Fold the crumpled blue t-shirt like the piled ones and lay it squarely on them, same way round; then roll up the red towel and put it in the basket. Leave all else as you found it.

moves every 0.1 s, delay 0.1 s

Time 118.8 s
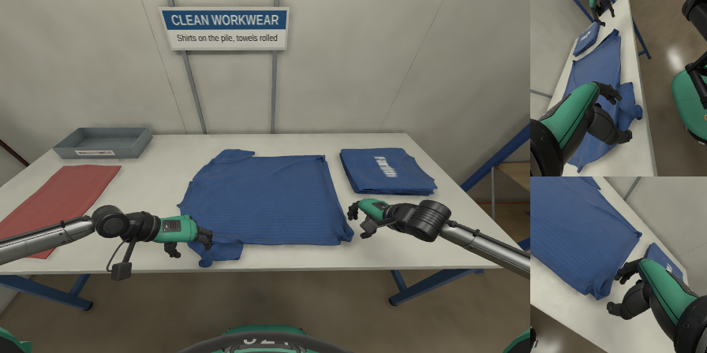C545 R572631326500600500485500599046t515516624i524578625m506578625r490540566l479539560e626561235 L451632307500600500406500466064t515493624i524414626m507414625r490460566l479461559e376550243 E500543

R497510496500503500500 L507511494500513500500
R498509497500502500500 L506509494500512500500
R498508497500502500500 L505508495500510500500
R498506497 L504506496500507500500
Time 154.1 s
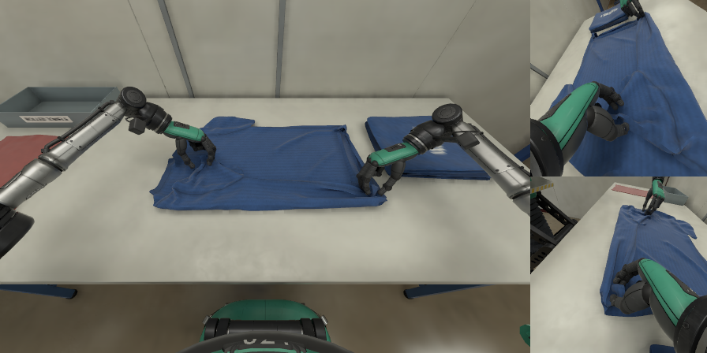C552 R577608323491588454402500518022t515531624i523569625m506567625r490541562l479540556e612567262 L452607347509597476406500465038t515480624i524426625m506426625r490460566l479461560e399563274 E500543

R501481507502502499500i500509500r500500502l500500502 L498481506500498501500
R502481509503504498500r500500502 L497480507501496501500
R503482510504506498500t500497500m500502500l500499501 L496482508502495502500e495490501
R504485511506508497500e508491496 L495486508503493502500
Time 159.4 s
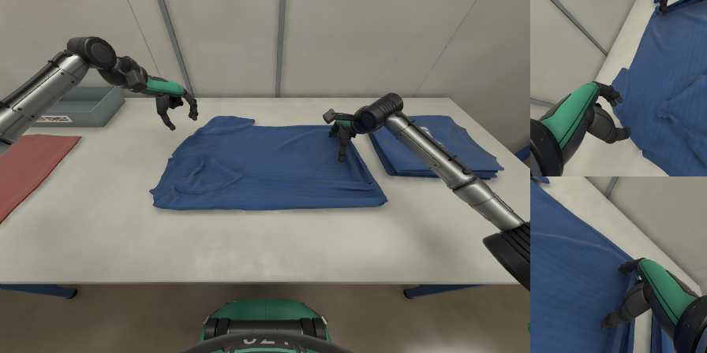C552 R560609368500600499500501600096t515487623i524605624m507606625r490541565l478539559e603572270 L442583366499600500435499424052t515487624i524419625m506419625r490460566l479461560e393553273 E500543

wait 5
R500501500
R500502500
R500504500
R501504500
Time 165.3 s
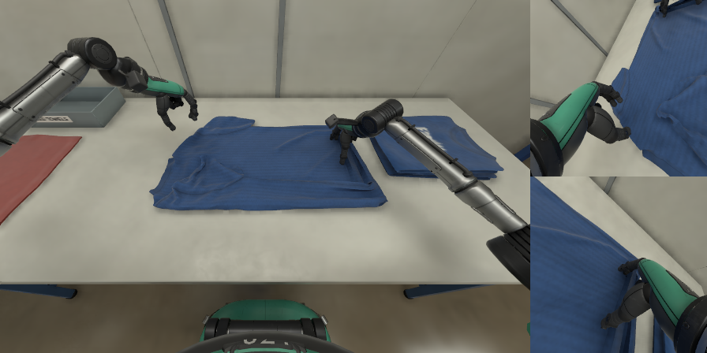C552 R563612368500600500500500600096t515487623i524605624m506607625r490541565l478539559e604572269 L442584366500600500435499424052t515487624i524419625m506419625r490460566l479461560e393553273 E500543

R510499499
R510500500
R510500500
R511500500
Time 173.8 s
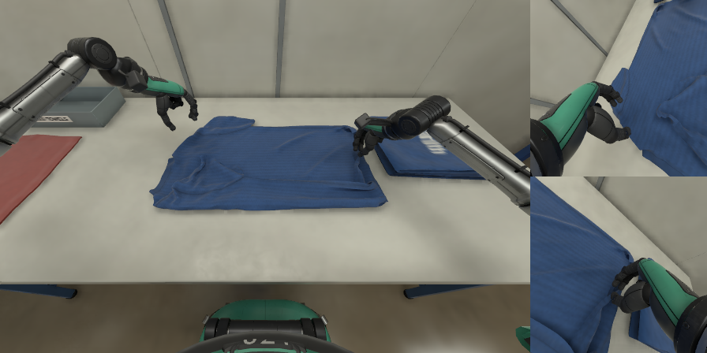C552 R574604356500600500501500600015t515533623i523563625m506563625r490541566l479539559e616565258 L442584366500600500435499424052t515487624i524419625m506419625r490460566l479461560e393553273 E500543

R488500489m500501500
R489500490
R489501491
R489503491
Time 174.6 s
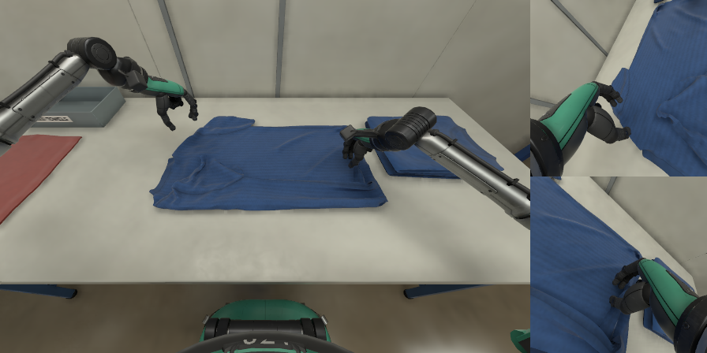C552 R564606348500600500501500600021t515529624i523565626m506565625r490541566l478539560e616567256 L442583366499600500435499424052t515487624i524419625m506419625r490460566l479461560e393553273 E500543

hold
hold
hold
R500501499501500500500
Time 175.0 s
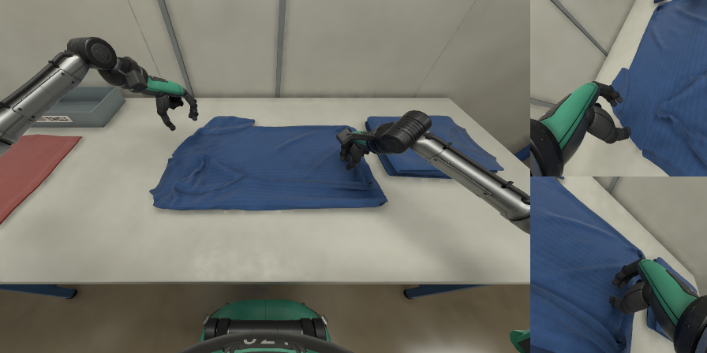C552 R563607347500600499501501600021t515529624i523565626m506565625r490541566l478539560e616567256 L442583366499600500435499424052t515487624i524419625m506419625r490460566l479461560e393553273 E500543

R500504499
R500506499
R500508499500499500500
R501509499
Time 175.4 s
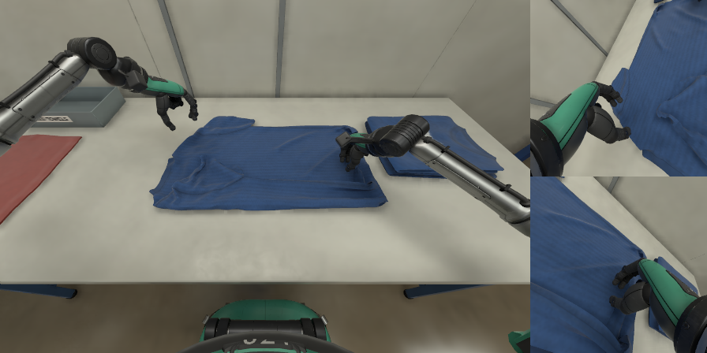C552 R563609347500600500501500600021t515529624i523565626m506565625r490541566l478539560e616568255 L442583366499600500435499424052t515487624i524419625m506419625r490460566l479461560e393553273 E500543

R502509499
R505506499
R508503499
R510500500
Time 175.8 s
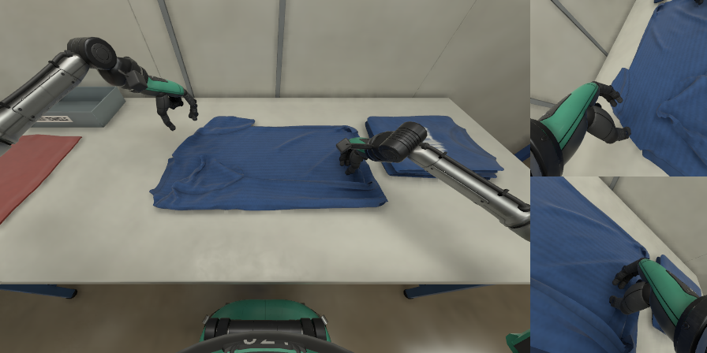C552 R565612347500600500500500600021t515529624i523565626m506565625r490541566l478539560e616568254 L442583366500600500435499424052t515487624i524419625m506419625r490460566l479461560e393553273 E500543

R511499500
R511499500
R511500499
R511500500
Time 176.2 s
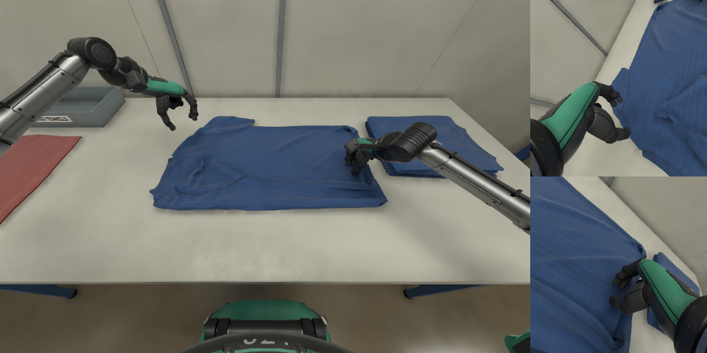C552 R569612347500600500500500600021t515529624i523565626m506565625r490541566l478539560e618566252 L442583366500600500435499424052t515487624i524419625m506419625r490460566l479461560e393553273 E500543

R511500500
R510500500
R511499499
R511499500
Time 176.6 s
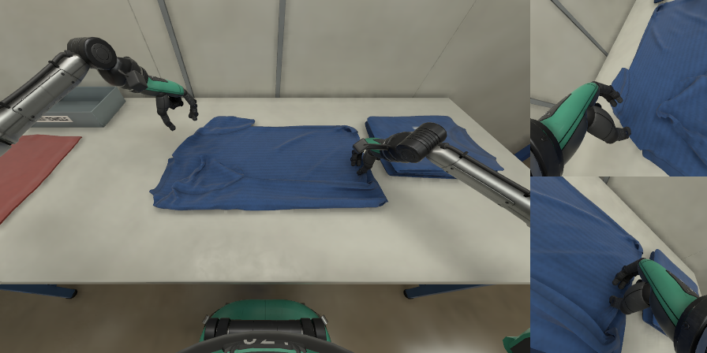C552 R574613347500600500500500600021t515529624i523565626m506565625r490541566l478539560e620564250 L442583366500600500435499424052t515487624i524419625m506419625r490460566l479461560e393553273 E500543

R511500500
R511500500
R511499500
R510499499
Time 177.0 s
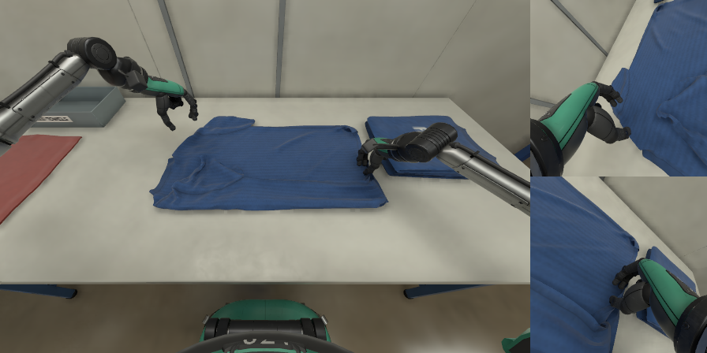C552 R579612347500600500500500600021t515529624i523565626m506565625r490541566l478539560e621562248 L442583366500600500435499424052t515487624i524419625m506419625r490460566l479461560e393553273 E500543

R511500499
R511500500
R511500500
R510500500
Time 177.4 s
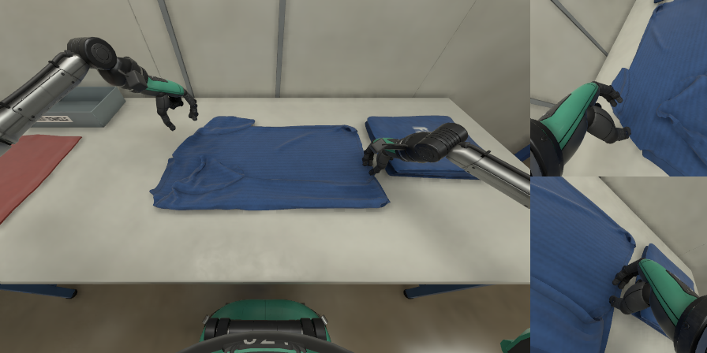C552 R583612347500600500500500600021t515529624i523565626m506565625r490541566l478539560e623560247 L442583366500600500435499424052t515487624i524419625m506419625r490460566l479461560e393553273 E500543

R508500500
R506500499
R504499499
R502499500
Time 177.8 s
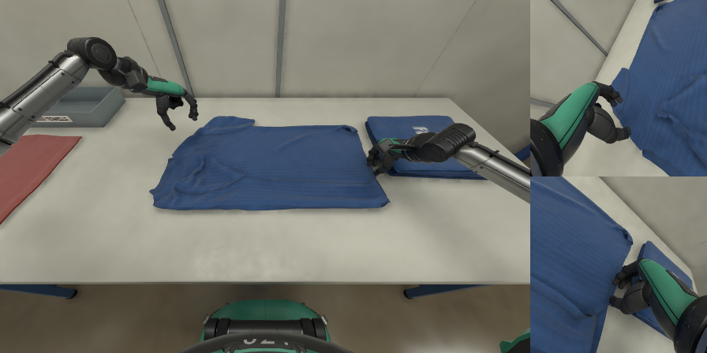C552 R586613347500600500500500600021t515529624i523565626m506565625r490541566l478539560e624558246 L442583366500600500435499424052t515487624i524419625m506419625r490460566l479461560e393553273 E500543

hold
hold
hold
R500495500t500495500i500505500m500505500 L501499503500498500500t500503500i500498500m500498500
R500490501t500489500i500511500m500511500 L503499507500495500500
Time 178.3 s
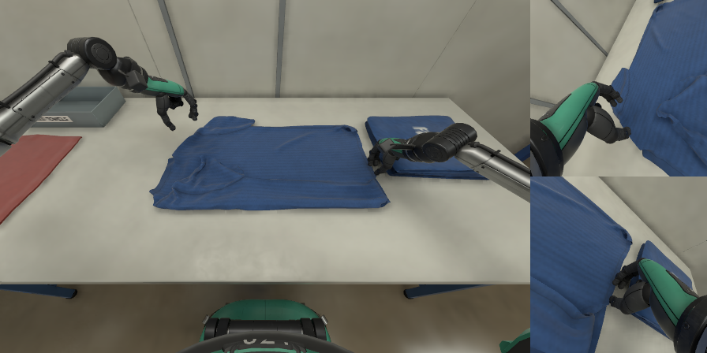C552 R587612347500600500500500600021t515529624i524565626m506565625r490541566l478539560e624558245 L442583366499600500435499424052t515487624i524419625m506419625r490460566l479461560e393553273 E500543

R500484502t500485500i500514500m500515500 L505500512500493500500m500498500
R499480503 L506500515500491500500
R499476505m500505500 L507499518501489500500
R498475507500500501500 L508499520501488500500
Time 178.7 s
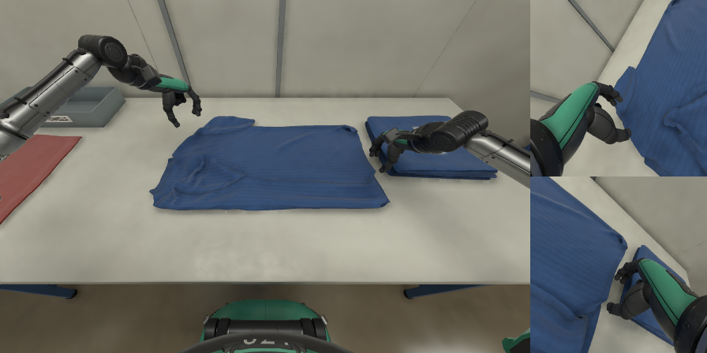C552 R587605348500600500500500600050t515514625i524579626m506580625r490541566l478539560e624556246 L444583371500600499445499417057t515489624i524418625m506417625r490460566l479461560e396553277 E500543

R497478512 L508501521500487500500
R495482517 L507502521500488500500
R492487523 L507503522501489500500
R491490528 L506504522501489500500
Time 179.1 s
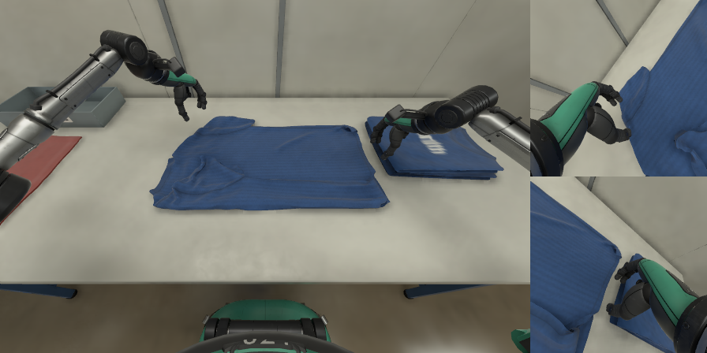C552 R585596354499600500500500600052t515513625i524580626m506580625r490541566l478539560e622558252 L447584381500600499461499408057t515489624i524418625m506417625r490460566l479461560e403552283 E500543

R490492532e480508532 L506505522501489500500
R489493534e478505533 L506505522501489500500
R488494535500500500500e476503533 L506504523500489500500
R488495535 L506505523500490500500
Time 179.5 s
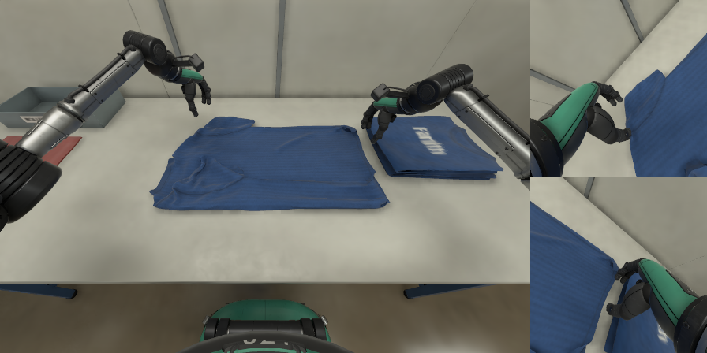C552 R580593368499600500500500600052t515513625i524580626m506580625r490541566l478539560e613562265 L449587390500600500476500403057t515489624i524418625m506417625r490460566l479461560e411552289 E500543

R489494535 L507504523501490500500
R489495535 L506505522501490501500
R490495532 L505504520501490501500
R492496527 L505503517501492500500
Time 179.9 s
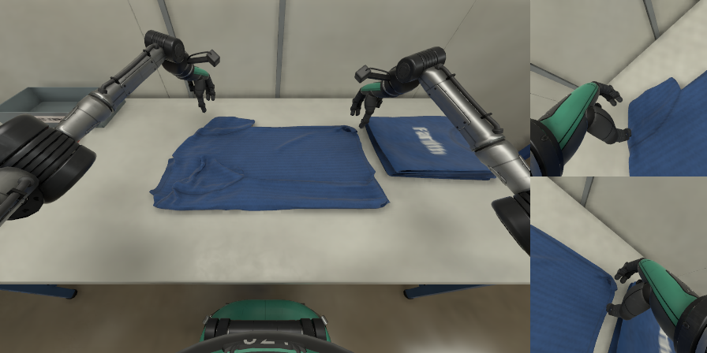C552 R575591383499600499500501600052t515513625i524580626m506580625r490541566l478539560e602561279 L452589400500600500491500400057t515489624i524418625m506417625r490460566l479461560e423549295 E500543

R494497520 L504502513500494500500
R495497513 L503501509500496500500
R498498507 L501501504501498501500
L500500501501499501500
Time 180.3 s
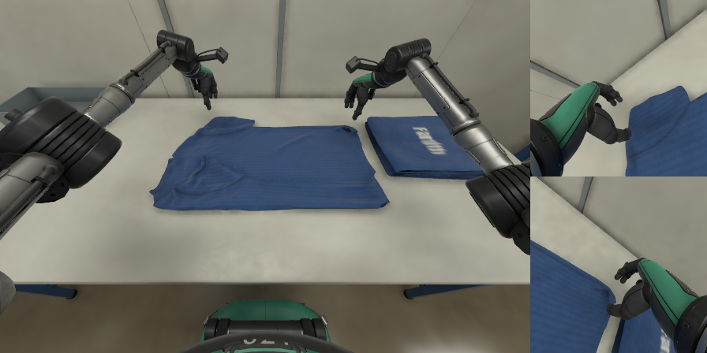C552 R572590391499600500500500600052t515513625i524580626m506580625r490541566l478539560e594558286 L453590405501600499499499400057t515489624i524418625m506417625r490460566l479461560e433545298 E500543

hold
L500499500
hold
hold
B505496499
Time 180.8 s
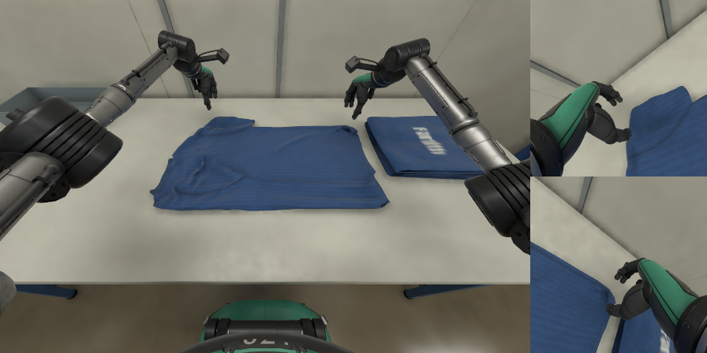C552 R573590392500600500500500600052t515513625i524580626m506580625r490541566l478539560e593558286 L453590406500600500500500400057t515489624i524418625m506417625r490460566l479461560e434545299 E500543

B511492498
B514489498
B512491498
hold
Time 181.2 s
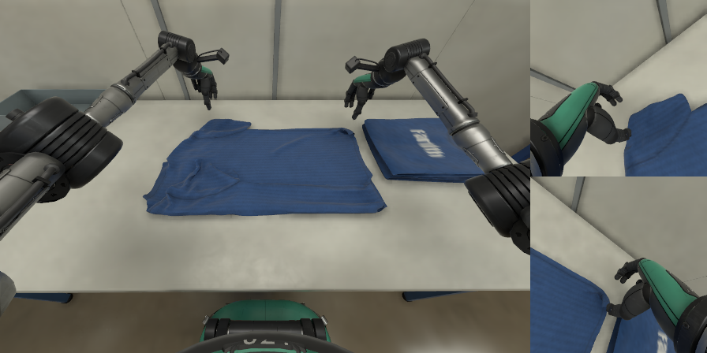C552 R573590391500600500500500600052t515513625i524580626m506580625r490541566l478539560e592558285 L453590405500600500500500400057t515489624i524418625m506417625r490460566l479461560e433545297 E500543

hold
hold
hold
hold
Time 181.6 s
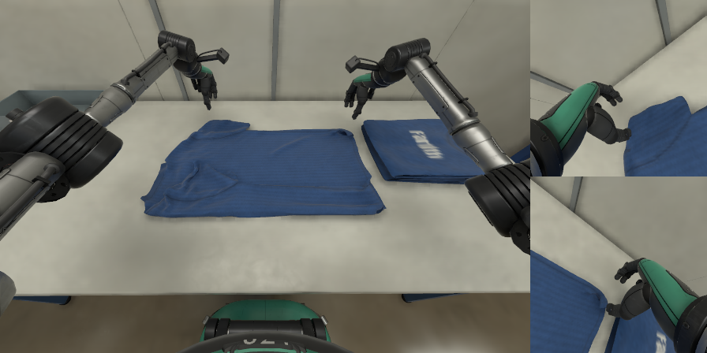C552 R573589392500600500500500600052t515513625i524580626m506580625r490541566l478539560e594558287 L453589406500600500500500400057t515489624i524418625m506417625r490460566l479461560e435545300 E500543

hold
hold
hold
hold
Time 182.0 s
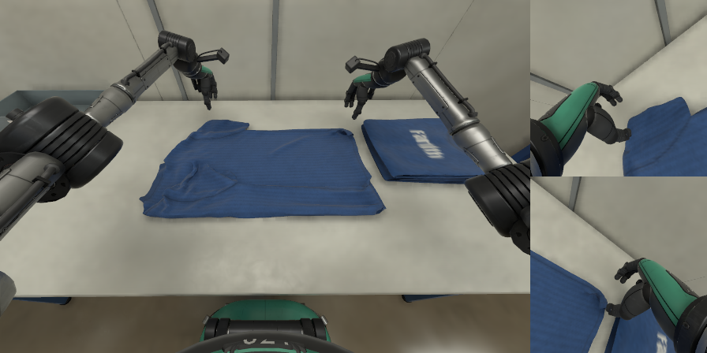C552 R573590391500600500500500600052t515513625i524580626m506580625r490541566l478539560e593558286 L453590405500600500500500400057t515489624i524418625m506417625r490460566l479461560e434545298 E500543

hold
R500502500 L501502500
R500510500e495516502 L501510500e502517501
R500519500499500500500e491532503 L500519500499500500500e502533502
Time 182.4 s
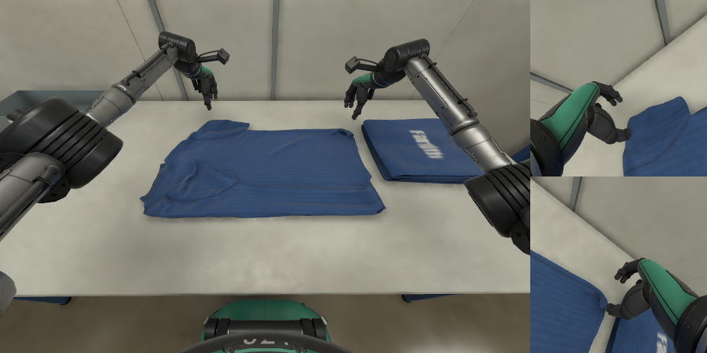C552 R573590391500600500500500600052t515513625i524580626m506580625r490541566l478539560e593558286 L453590406500600500500500400057t515489624i524418625m506417625r490460566l479461560e434545299 E500543

R500525500e492540505 L499527500e500543503
R500521501e494539505 L499522502e499543503
R500512500e494532504 L499512501e500537503
R500501499501500500500e493519503 L500501499501500500500e503523501
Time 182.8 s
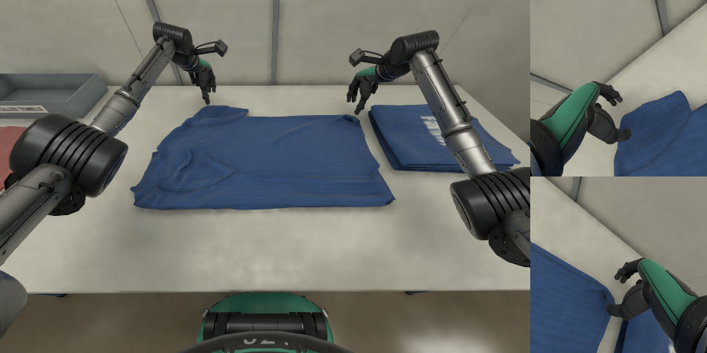C554 R572590387499600499500501600052t515513625i524580626m506580625r490541566l478539560e590563283 L453590401500600499500499400057t515489624i524418625m506417625r490460566l479461560e434550295 E500543

R500495499e495506501 L500495498e504508499
hold
L500501498
hold
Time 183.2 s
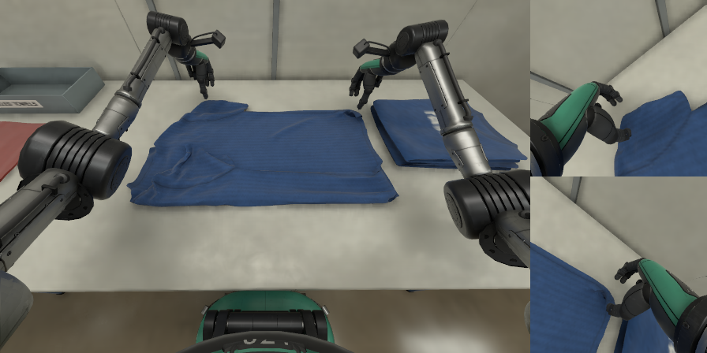C555 R573587386499600500500500600052t515513625i524580626m506580625r490541566l478539560e588566283 L453587400500600500500500400057t515489624i524418625m506417625r490460566l479461560e435555295 E500543

Rt500504500i500498500m500498500 Lt500497500i500502500m500502500
R499502500t500506500i500495500m500495500 L500502500t500494500i500505500m500505500
R498503500i500495500m500495500 L499504499
R496507501i500499500m500499500 L499507499t500495500i500505500m500505500
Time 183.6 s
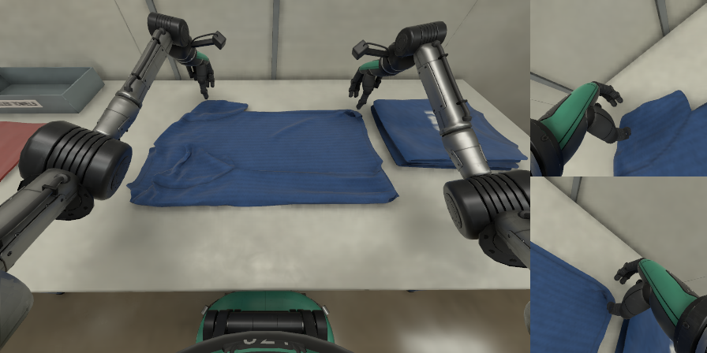C555 R572588386499600500500500600044t515518625i524577626m506577625r490541566l478539560e588566283 L453588400500600500500500400050t515486624i524421625m506420625r490460566l479461560e435555294 E500543

R495510501t501512498i500495499m500495499r500500498l500500498 L498509499t500496500i500504500m500505500
R495511502t500502500i500498500m500499500r499500500l501500500 L497511499i499502500m500501500
R495512502500500499500t500498500i500499500m500499500 L497512499t501487498i499507499m500506499r500500498l500500498
R495513501r500500501l500500501 L498512499500499501500t500499500i500501500m500501500r500500499l501500500
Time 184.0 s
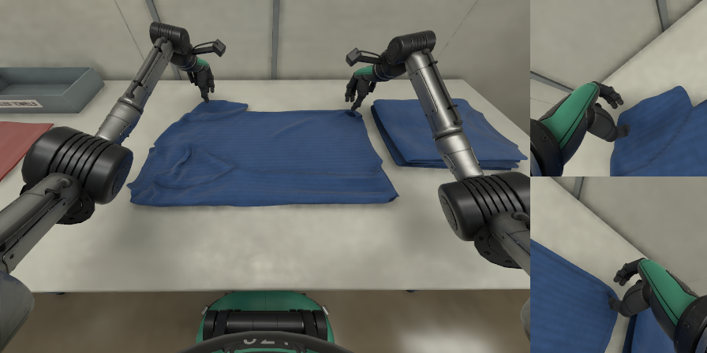C555 R570592387500600500500500600034t515524624i524573625m506574625r490541566l479539559e587567283 L452592400500600500500500400041t515481624i524425625m506425625r490460566l479461560e435557294 E500543

R497513501 L499513499r500500501
R498512500 L500512499500500500500r500500501l500500501
R499511500 L500510499
R499509500 L500507500
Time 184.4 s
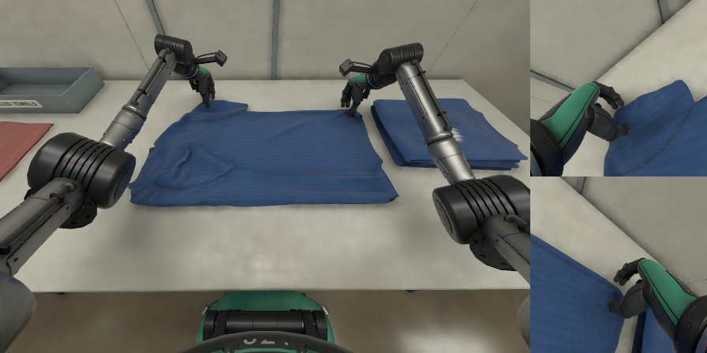C555 R569598387500600500500500600039t515520624i524574625m506574625r490541566l478539560e586569282 L452597399500600500501500400039t515480624i524426625m506426625r490460566l479461560e435559293 E500543

R500506500 L500505500
hold
L500501499
hold
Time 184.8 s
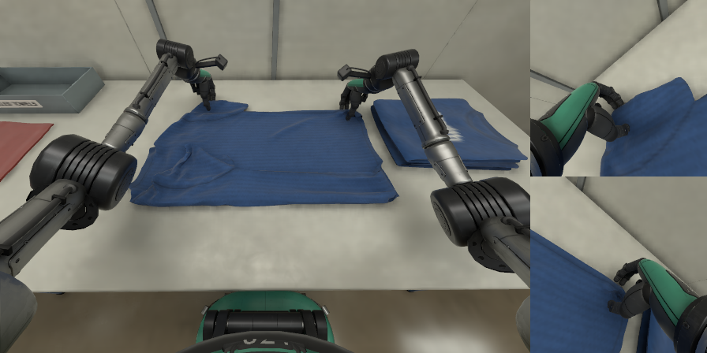C555 R569600387500600500500500600039t515520624i524574625m506574625r490541566l478539560e585570282 L452599399500600500500500400039t515480624i524426625m506426625r490460566l479461560e435559293 E500543

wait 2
R500501500 L500501500
hold
R499502499 L500502500
R499502499 L500502500
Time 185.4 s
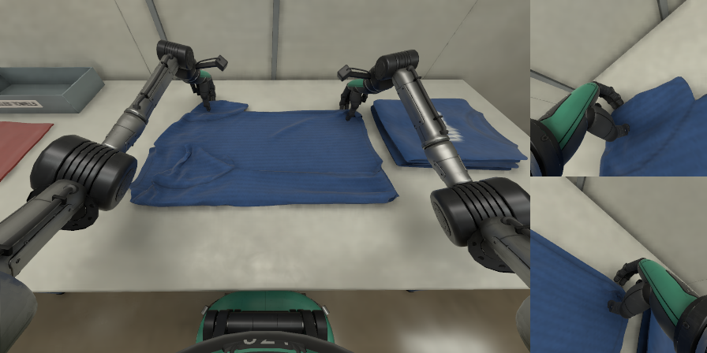C555 R569600387500600500500500600039t515520624i524574625m506574625r490541566l478539560e585570282 L452600399500600500501500400039t515480624i524426625m506426625r490460566l478461560e435560292 E500543

R500502500 L500502499
R500502500 L500502499
R500503500 L500503500
L500503500
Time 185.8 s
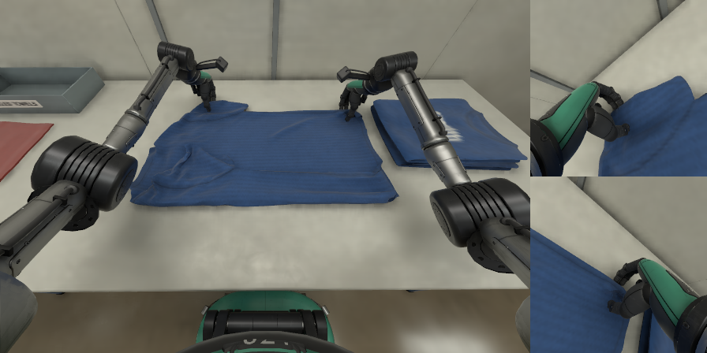C555 R569601387500600500500500600039t515519624i524574625m506574625r490541566l478539560e585570282 L452601399500600500500500400039t515480624i524426625m506426625r490460566l478461560e435560292 E500543

hold
Lt500501500
hold
R500503500
hold
Lt500502500
hold
Rt500499501
Rt500502500i500498500m500498500 L500503500t500499500i500502500m500502500
R500503499t500505500i500495500m500496500 L500503499t500496500i500505500m500504500
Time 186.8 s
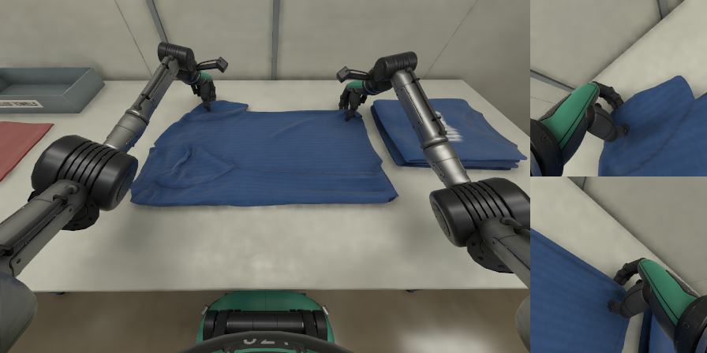C555 R569601388500600500500500600039t515520624i524574625m506574625r490541566l478539560e585570282 L452601400500600500501500400039t515480624i524426625m506426625r490460566l478461560e436560293 E500543

R500503498t500505500m500496500 Li500505500m500504500
R500503498i500495500m500496500 L499503498i500505500m500504500
R500503498t500504500i500495500m500496500 L499503498t500497500i500505500m500504500
R501503498t500505500i500495500m500496500 L500503498t500497500i500505500m500504500
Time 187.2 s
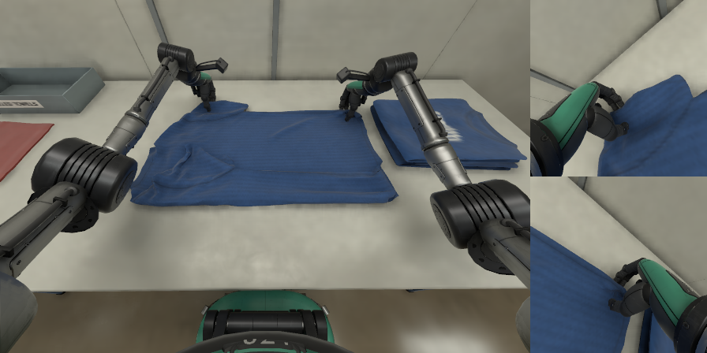C555 R569601387500600500500500600030t515523624i524568625m506569625r490541566l478539560e585571282 L452601399500600500500500400030t515476624i524432625m506431625r490460566l479461560e435561292 E500543

R501503498i500495500m500496500 L500503498i500505500m500504500
R501503498t500505500i500495500m500496500 L499503498t500497501i500505500m500504500
R501503498t500505500i500495500m500496500 L500503498i500506500m500505500
R501503498t500505500i500495500m500496500 L500503498t500497501i500506500m500505500
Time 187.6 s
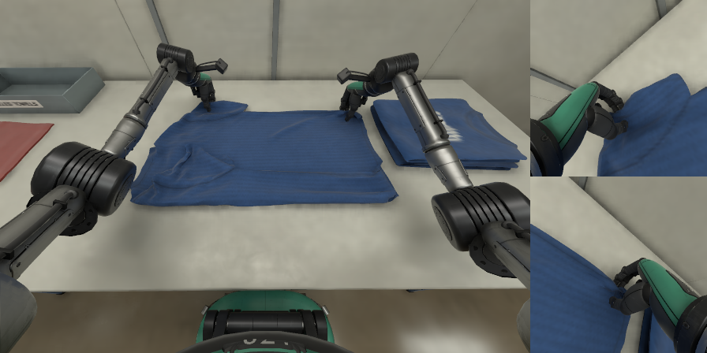C555 R569601386500600500500500600020t515528624i524561626m506564625r490541566l478539560e586571281 L452601398500600500500500400020t515473624i524439626m506436625r490460566l478461560e434562292 E500543

R501503498t500505500i500494500m500496500 L500503498t500496500i500506500m500505500
Rt500505500i500494500m500495500 L500503498t500495500i500506500m500505500
R500503499t500505500i500494500m500495500 Lt500495500i500506500m500505500
R500503499t500506499i500494499m500495500 L499503499t500495500i499507499m500505500
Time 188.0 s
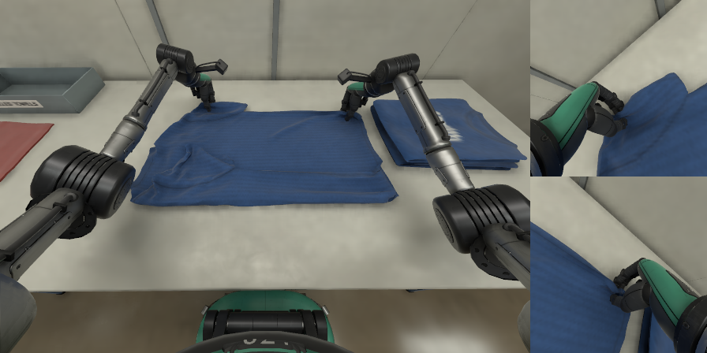C555 R569601385500600500500500600008t515533625i524555626m506558625r490541566l478539560e587572280 L452601397500600500501500400009t515468624i524445626m506442625r490460566l478461560e433563291 E500543

Rt501506500i500494499m500495500 Lt500494500i499507498m500505500
Rt501506500i500494499m500495500 Lt500494500m500506500
Rt501504500m500495500 Lt500498499m500506499
Rt501501499m500494500 Li499501500m500507499
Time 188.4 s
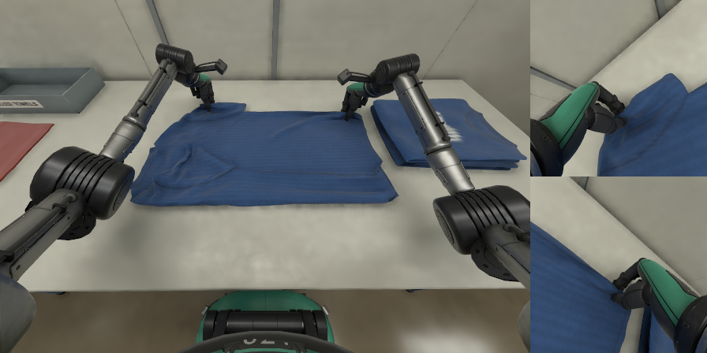C555 R569601385500600500500500600001t514536625i525550626m506553626r490541566l478539560e587572280 L452600397500600500500500400003t515466626i525449626m506447626r490460566l478461560e433563291 E500543

Rm500494499 Lt501488497i498504499m500505498
Rt502520494i496491497m499493496r500500499l501500499 L500504500t503471490i496512495m499511493r500500498l500500498
Rt504536485i494485493m498487491r500500497l501500497 Lt505457479i494520490m498517488r500500497l501500497
Rt507548473i491478488m497481486 Lt507453473i493523488m496520486r500500497
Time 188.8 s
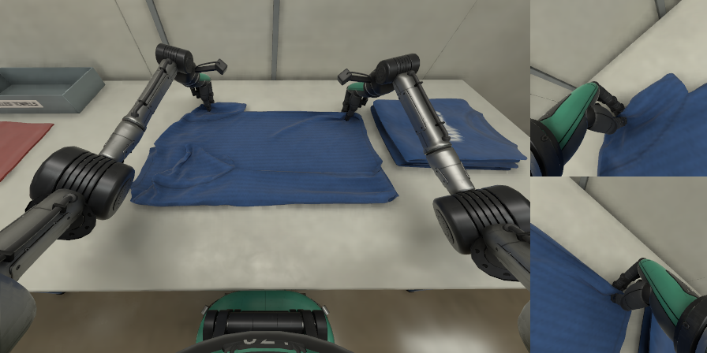C555 R569601385500600500500500600000t514536625i524549625m507550626r490541566l479539559e587572280 L452600397500600500501500400001t515465625i524449626m508449626r490460565l478461559e433563291 E500543

Rr500500497l501500497 Lr500500497l501499497
Rr500500497l501500497 Lm497521486r500500497
Rr500500497 Lr500500497l500500498
Rr500500497l500500498 Lr500500497l500500498
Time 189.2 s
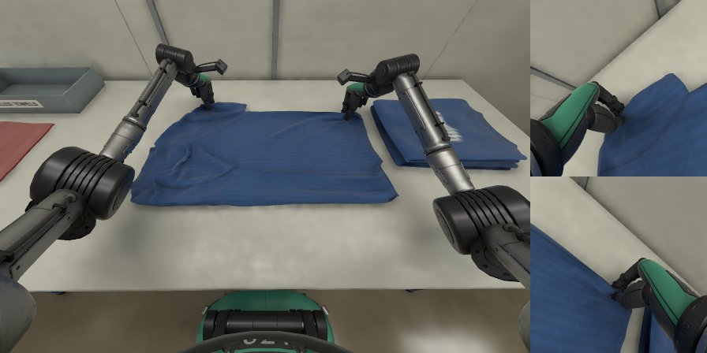C555 R569601384500600500500500600000t514538625i525548625m506551626r490540562l480539555e587572280 L452600397500600500500500400000t515463625i524449626m507449626r490460561l479460555e433563291 E500543

Rt508546473m497479486r500500497l500500498 Ll500500498
Lr500499497l500499498
R501502500r500501498l500501498 L500501500l500499498
R501500500501500500500 L500498498500500500500
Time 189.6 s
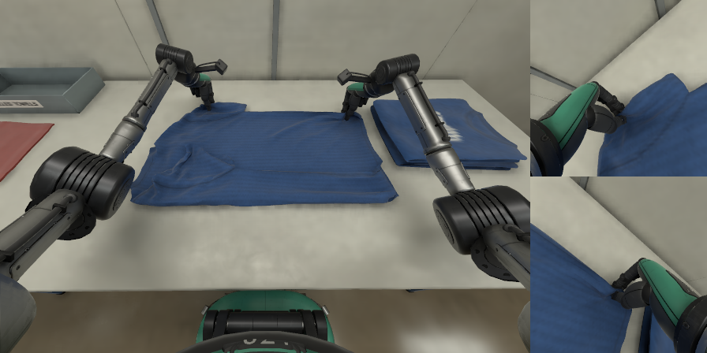C555 R569601384500600500500500600000t514538625i525548625m507551626r491540558l479539553e587572280 L452600397500600500500500400000t515463625i524448626m507449626r490459558l479460553e433563291 E500543

R502496499502500500500r499501498 L500492496502500500500r500499499l500499499
R502492497503500500500r499501499l500501499 L499486494503500500500l500499499
R501490495503500500500 L499482491503500500500r499499499
R501490494504499500500r500501499 L499482489503500500500r499499499
